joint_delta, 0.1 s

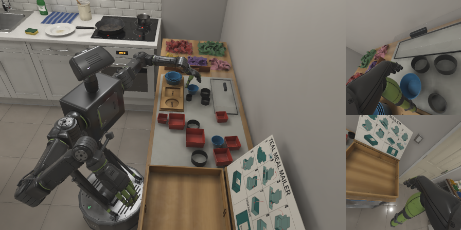R joints 93 72 -48 106 -98 101 -150, 433 -372 309, 0 0 -100, 100 0 0, 96, tips 15 -12 123, 21 106 124, 4 106 125, -13 107 122, -28 104 102. L joints 121 109 -113 104 51 -79 59, 325 645 87, 1 0 -100, -48 -87 0, 96, tips 15 13 123, 21 -107 123, 4 -108 125, -12 -108 121, -27 -102 103. Torso joints 410. Base. Camera 770 -729 1140, -28 67 -69, 90 43 5

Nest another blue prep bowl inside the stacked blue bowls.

L491499483498494521514500t500496501i500503501m500505500r500505500l500505503 B500500500
